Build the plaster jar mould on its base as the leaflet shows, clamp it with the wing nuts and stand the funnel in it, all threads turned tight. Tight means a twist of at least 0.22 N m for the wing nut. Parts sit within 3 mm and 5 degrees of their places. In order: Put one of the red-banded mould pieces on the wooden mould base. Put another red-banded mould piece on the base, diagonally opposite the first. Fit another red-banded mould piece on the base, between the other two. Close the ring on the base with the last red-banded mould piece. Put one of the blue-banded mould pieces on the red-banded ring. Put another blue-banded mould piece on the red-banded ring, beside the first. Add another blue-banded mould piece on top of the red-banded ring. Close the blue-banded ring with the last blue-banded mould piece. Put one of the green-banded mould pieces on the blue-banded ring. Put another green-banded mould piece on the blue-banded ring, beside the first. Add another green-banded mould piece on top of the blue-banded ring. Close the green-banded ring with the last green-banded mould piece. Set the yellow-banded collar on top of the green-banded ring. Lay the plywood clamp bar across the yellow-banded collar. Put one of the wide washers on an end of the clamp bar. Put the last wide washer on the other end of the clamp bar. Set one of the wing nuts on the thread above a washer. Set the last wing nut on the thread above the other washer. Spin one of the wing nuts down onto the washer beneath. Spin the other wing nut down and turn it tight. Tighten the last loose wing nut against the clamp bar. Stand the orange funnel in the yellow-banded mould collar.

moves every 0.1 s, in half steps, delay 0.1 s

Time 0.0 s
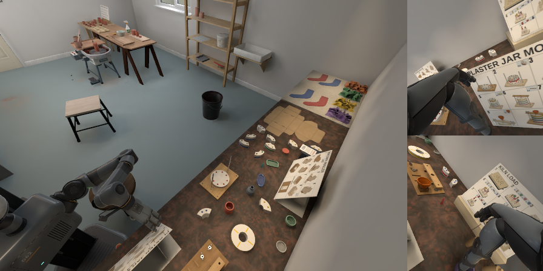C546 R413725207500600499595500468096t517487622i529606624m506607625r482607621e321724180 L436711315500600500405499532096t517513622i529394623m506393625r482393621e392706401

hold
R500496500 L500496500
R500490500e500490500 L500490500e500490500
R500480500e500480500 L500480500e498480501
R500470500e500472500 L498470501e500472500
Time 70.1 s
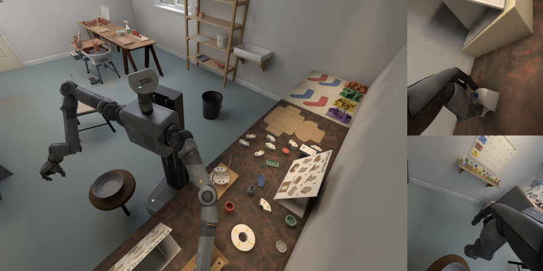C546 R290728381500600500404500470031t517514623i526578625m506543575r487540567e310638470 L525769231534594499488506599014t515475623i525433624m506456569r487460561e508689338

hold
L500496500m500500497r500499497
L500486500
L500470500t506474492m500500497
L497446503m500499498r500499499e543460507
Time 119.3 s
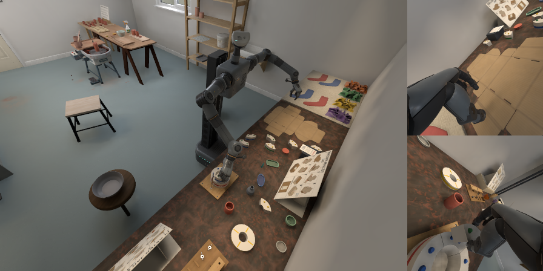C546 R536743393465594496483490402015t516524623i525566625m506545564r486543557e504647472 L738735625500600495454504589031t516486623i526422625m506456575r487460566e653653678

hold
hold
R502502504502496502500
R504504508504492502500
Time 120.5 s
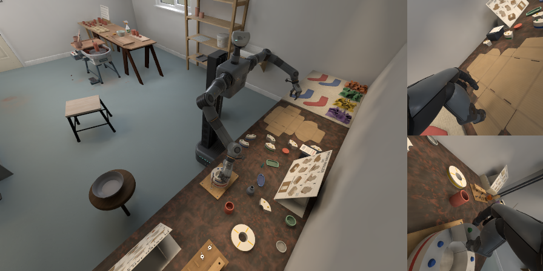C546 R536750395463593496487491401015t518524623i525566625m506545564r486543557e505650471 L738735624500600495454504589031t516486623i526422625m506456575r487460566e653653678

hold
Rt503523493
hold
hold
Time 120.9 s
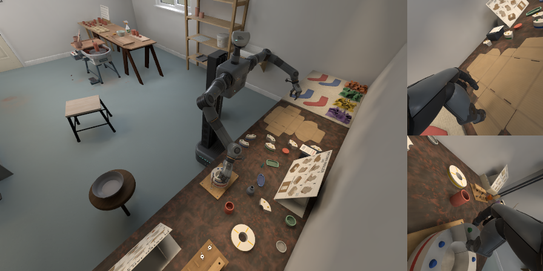C546 R536750394463593496487491401015t518524623i525566625m506545564r486543557e505651471 L738735625500600495454504589031t516486623i526422625m506456575r487460566e653653678

hold
Rt502512498i499488497
Rt501500500i500499500
Rt500499500i500501500
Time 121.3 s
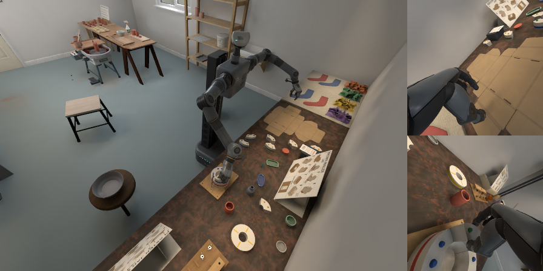C546 R536750394463593496487491401015t517524623i525567625m506545564r486543557e505651471 L738735625500600495454504589031t516486623i526422625m506456575r487460566e653653678

Rt500499500i500501500
Rt500498500i500501500
Rt500497500i500502500
Rt500492500i501509499m500499504r500499504
Ri501509499m500500506r500499505
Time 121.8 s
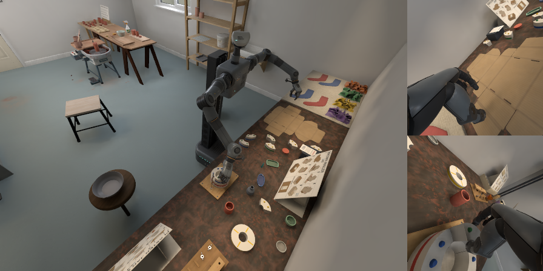C546 R536750395463593496487491401021t517520623i526570625m506545564r486543557e505651471 L738735625500600495454504589031t516486623i526422625m506456575r487460566e653653678

Rt500496500m500500506r500499505
Ri500502500m500500506r500499505
R500494500m500500505r500499505
R500480500m500500504
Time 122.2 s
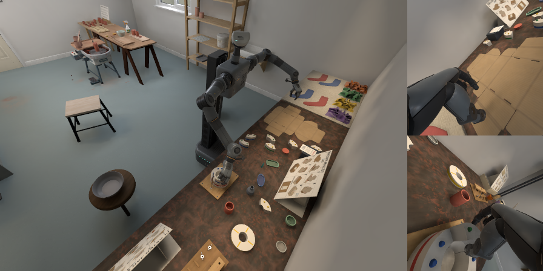C546 R536750395463593496487491401030t517515623i526578625m506544572r487541564e505651471 L738735625500600495454504589031t516486623i526422625m506456575r487460566e653653678

R500462502
R502448502500498498500
R520444509502496498500
R549446520502492496500
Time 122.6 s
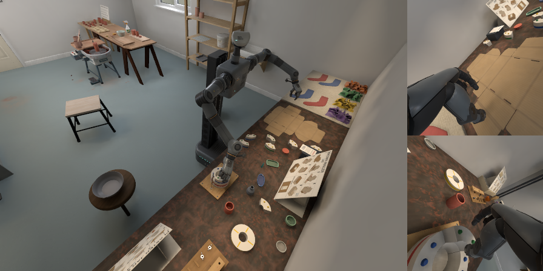C546 R537741395464593496488491401030t517515623i526578625m506544575r487541566e503646473 L738735625500600495454504589031t516486623i526422625m506456575r487460566e653653678

R581456531502486494500 L500500502
R606464540502482492500
R618474549502478490500
R622480551503474486500
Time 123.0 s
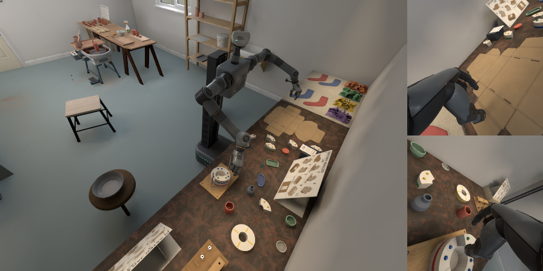C546 R557732402470595493498492400030t517515623i526578625m506544575r487541566e503642473 L737735625500600495454504589031t516486623i526422625m506456575r487460566e653653678

R618484557505472486500e520504489
R612484565507472486500 L500500498
R607484574507472486500
R601486584509470486500 L500500500
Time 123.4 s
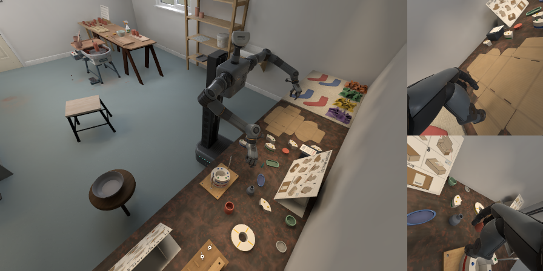C546 R583728416481598491519495402030t517515623i526578625m506544575r487541566e507644471 L738735625500600495454504589031t516486623i526422625m506456575r487460566e653653678

R594484592509470486500
R586484598509472486500
R578484605508472488500
R570486611508474490500e520502491
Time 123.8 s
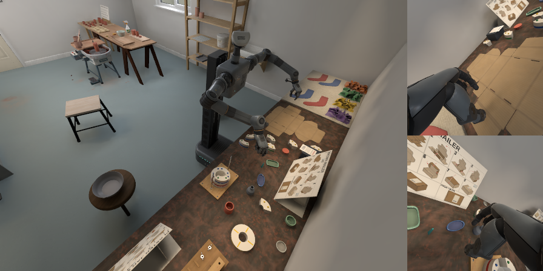C546 R603725437493600495539498408030t517515623i526578625m506544575r487541566e510646469 L738735625500600495454504589031t516486623i526422625m506456575r487460566e653653678

R562488611508478492500e524506489
R556492606506482492500
R548504596506488496500
R541512582504494498500
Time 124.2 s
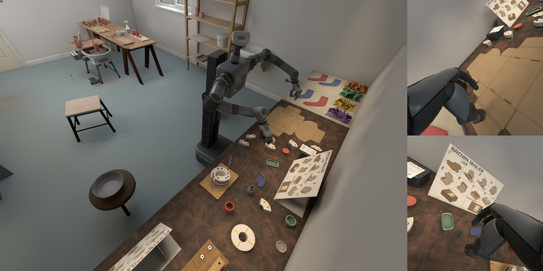C546 R617723461499600499553499415030t517515623i526578625m506544575r487541566e516649467 L738735625500600495454504589031t516486623i526422625m506456575r487460566e653653678

R530520559
R517526533
R506522512
hold
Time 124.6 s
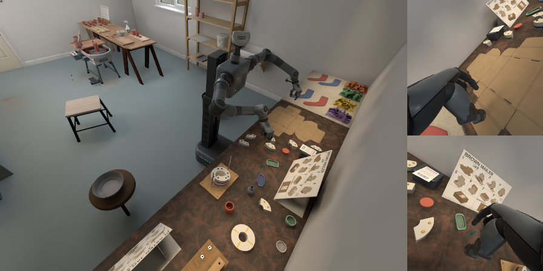C546 R623727472500600500554500416030t517515623i526578625m506544575r487541566e524656465 L738735625500600495454504589031t516486623i526422625m506456575r487460566e653653678

R500502500
R500500500
R500500500500498500500
R500500500
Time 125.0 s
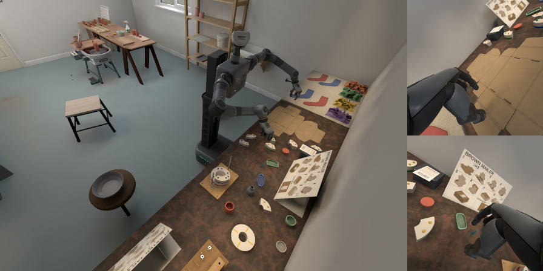C546 R623728472500600500555500416030t517515623i526578625m506544575r487541566e524657465 L738735625500600495454504589031t516486623i526422625m506456575r487460566e653653678

hold
B503500495
B510500481
L502500496 B518499462
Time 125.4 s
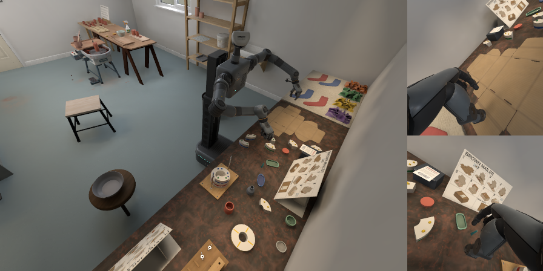C546 R622727471500600500554500416030t517515623i526578625m506544575r487541566e524657464 L738735623500600495455504589031t516486623i526422625m506456575r487460566e654653677

R502504494 B523499449
L502502490 B524499449
R498502496 B520499460
B511500478
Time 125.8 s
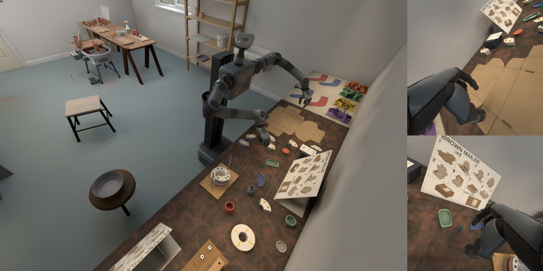C546 R612728455500600501542501409030t517515623i526578625m506544575r487541566e514657464 L749736588499600496468504595031t516486623i526422625m506456575r487460566e671653657

R497494508
R499494510 L498498512
hold
hold
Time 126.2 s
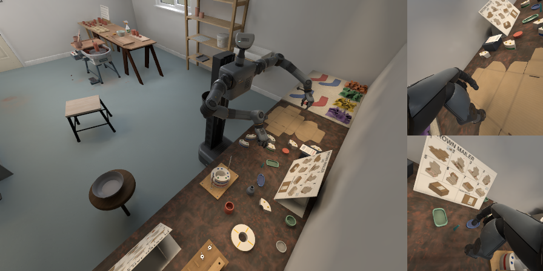C546 R609727455500600500540500408030t517515623i526578625m506544575r487541566e511657464 L749735585499600495470504595031t516486623i526422625m506456575r487460566e676653651

L501500494
hold
hold
hold
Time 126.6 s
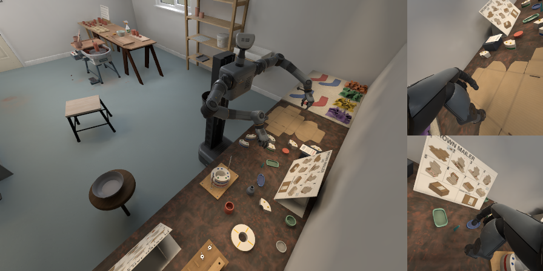C546 R610728454500600500540500408030t517515623i526578625m506544575r487541566e512657464 L749735584499600496470504595031t516486623i526422625m506456575r487460566e676653651

hold
R502498500t500499500
R504490499500496500500t500498500i500501500
R513480504500492500500
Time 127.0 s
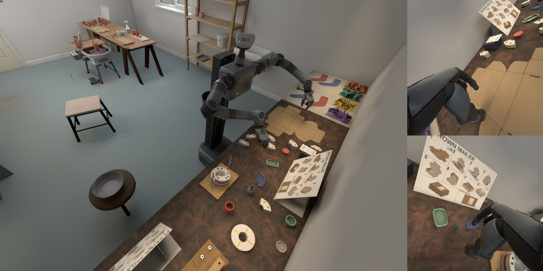C546 R610727454500600500540500408030t517514623i526578625m506544575r487541566e512657464 L749735584499600495470504595031t516486623i526422625m506456575r487460566e676653651

R536482513500482500500
R565492521500470500500
R590510526500456500500
R605528532500444500500e569526485
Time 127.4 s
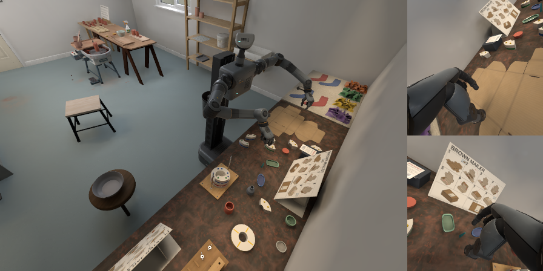C546 R618724457500600500552500415032t517513623i526579625m506544575r487541566e516658462 L749735584499600495470504595031t516486623i526422625m506456575r487460566e676653651

R605536542500434498500
R598540551500428498500
R585540563500426498500
R573542577502426498500
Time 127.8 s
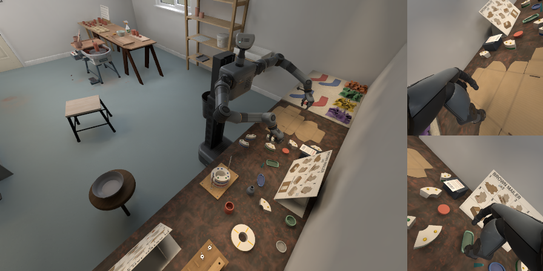C546 R643733468499600500589501455032t517513623i526579625m506544575r487541566e532665460 L749735584499600496470504595031t516486623i526422625m506456575r487460566e676653651

R558542589502426498500e565508503
R548544600500428498500e565500505
R535544606500434498500
R524542604502444500500
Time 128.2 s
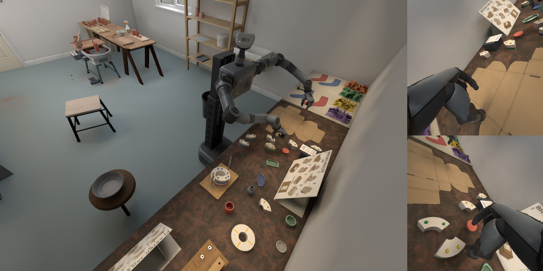C546 R655743488500600499600500508032t517513623i526579625m506544575r487541566e546667460 L749735584499600496470504595031t516486623i526422625m506456575r487460566e676653651

R516540587502458500500
R511538565500472498500
R506542548500486500500
R505546534
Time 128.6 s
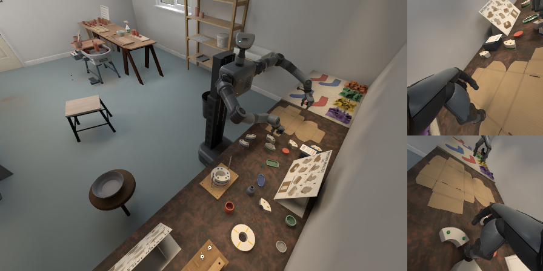C546 R659751506500600499593500536032t517513623i526579625m506544575r487541566e558670463 L749735584499600495470504595031t516486623i526422625m506456575r487460566e676653651

R503542520
R501534506
R500518500
hold
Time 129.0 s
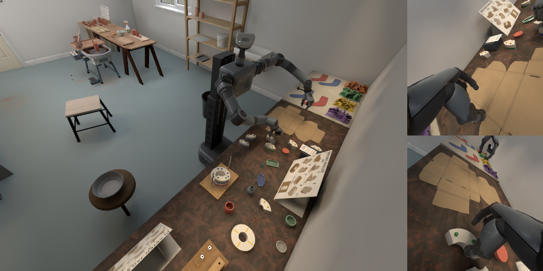C546 R659760509499600500593501537032t517513623i526579625m506544575r487541566e561677466 L749735584499600495470504595031t516486623i526422625m506456575r487460566e676653651

hold
R500510502500498498500
R501522504
R500534502
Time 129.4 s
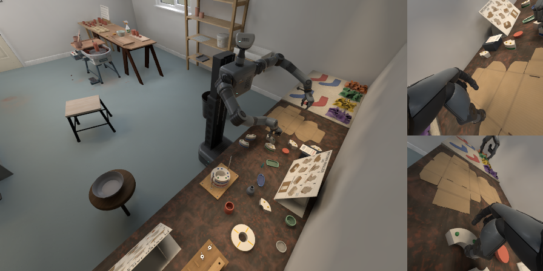C546 R659761510500600500593500537032t517513623i526579625m506544575r487541566e561678467 L749735584499600495470504595031t516486623i526422625m506456575r487460566e676653651

R500540502
R500536502
R498526500
R500512500500498500500
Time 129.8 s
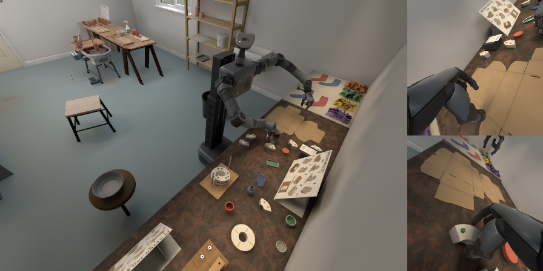C546 R659769510500600500593500537032t517513623i526579625m506544575r487541566e561683469 L749735584499600495470504595031t516486623i526422625m506456575r487460566e676653651

hold
R500500500
Rt500503500i500498500
Rt500509500i499492500
Rt500512500i499488500
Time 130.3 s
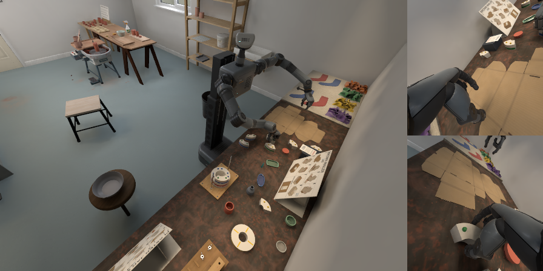C546 R659770510500600500592500538030t517515623i526578625m506544575r487541566e562683470 L749735584499600495470504595031t516486623i526422625m506456575r487460566e676653651

Rt500511500i499489500
Rt501501500i500498500
Rt501508498i499491497m500500498r500500499
Rt502519494i499481493m500500497r500500497
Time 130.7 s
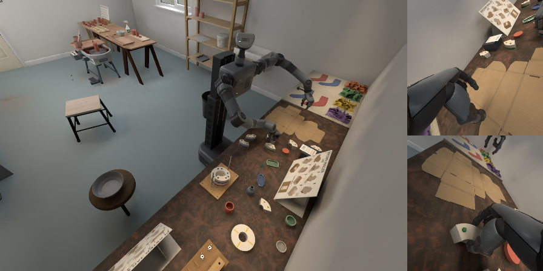C546 R659770510500600500592500538017t517523624i526569625m506544575r487541566e562683469 L749735584499600495470504595031t516486623i526422625m506456575r487460566e676653651

Rt502526492i498476491m500500497
Rm500500497r500500497
Rt505526492i498474490m500500497r500500497
Rt506523493i498477492m500500497
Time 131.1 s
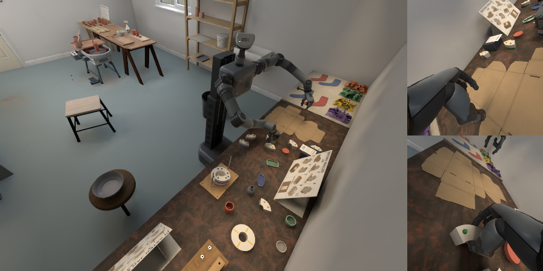C546 R659770510500600500592500538013t513526623i525567624m506544571r487541563e562683470 L749735584499600495470504595031t516486623i526422625m506456575r487460566e676653651

Rt507515497i499485496m500500497r500500497
Rt506511498i499489497m500500497
R500496500m500500497r500501497
R500486500m500500497
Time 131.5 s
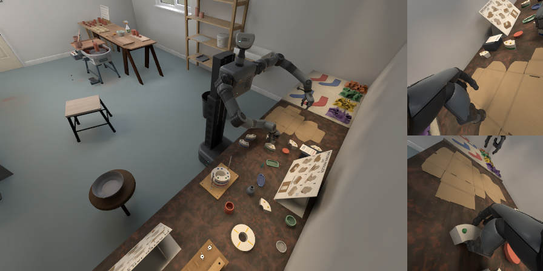C546 R659770510500600500592500538015t516524623i525567624m506544567r487541559e562683470 L749735584499600495470504595031t516486623i526422625m506456575r487460566e676653651

R500472498m500500497r500501498
R497452494500502500500e496466482
R494434487500504500500t503514497i499487497m500501499r500501499
R486428455500506500500t503517496i499485495
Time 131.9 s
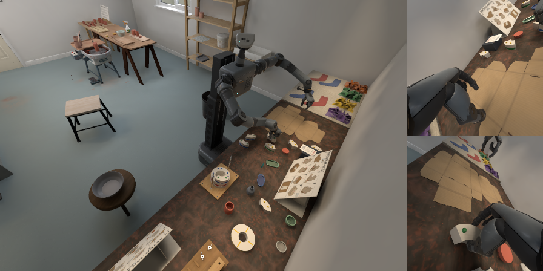C546 R659762509500600500593500537015t516524623i525567624m506544563r487542557e561679467 L749735584499600495470504595031t516486623i526422625m506456575r487460566e676653651

R477430422500508500500t503519495i498482494
R470444399502510502500t503522494i498479493
R466456385502512502500t504524492i498477491
R466466380500514500500t506527491i498474490e453440484
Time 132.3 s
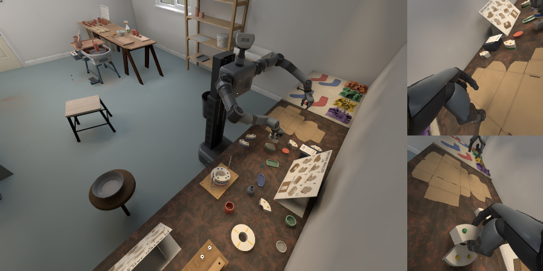C546 R654749491500600500595500531014t515525623i525567625m506545563r486543556e553666461 L749735584499600495470504595031t516486623i526422625m506456575r487460566e676653651

R465474378500516500500
R461478378500516500500
R456478381500516500500
R448478384500518500500
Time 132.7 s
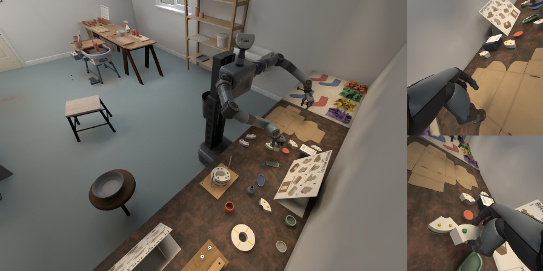C546 R645744464500600500598500519014t515526623i525567625m506545563r486543556e543656459 L749735584499600495470504595031t516486623i526422625m506456575r487460566e676653651

R439478389500518500500t506524492i498475490e454476500 Le500500500
R429478397500518502500e452478502
R422478402500518500500e448480505
R411480411500518500500
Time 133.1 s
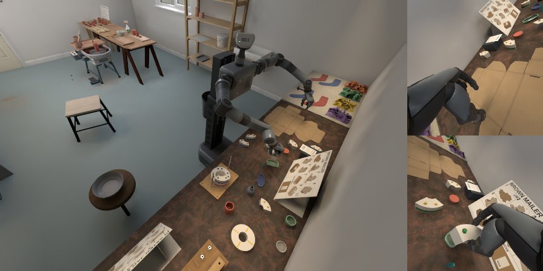C546 R631739440500600500600500506014t515526623i525567625m506545563r486543556e532651459 L749735584499600496470504595031t516486623i526422625m506456575r487460566e676653651

R404478418500518500500t507523493i498476491
R395478427502518500500
R390478436502518500500
R386480447500516502500
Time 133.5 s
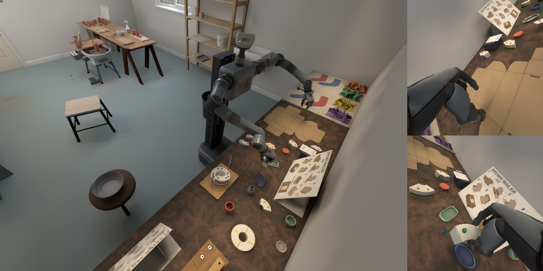C546 R609735422501600501600499491014t516526623i525567625m506545563r486543556e517648462 L749735584499600495470504595031t516486623i526422625m506456575r487460566e676653651

R381480456500514502500
R378480464500514500500
R379482468500514500500
R379486470500512500500
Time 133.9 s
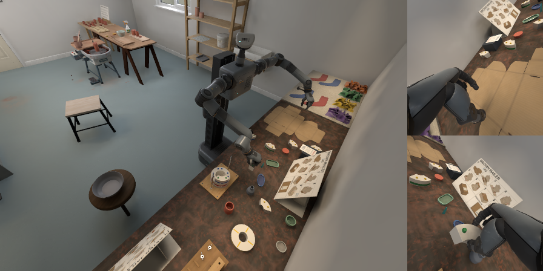C546 R583730413501600501598499480014t516526623i525567625m506545563r486543556e503643469 L749735584499600495470504595031t516486623i526422625m506456575r487460566e676653651

R381490472500510500500
R392496474
R406504476
R429520483
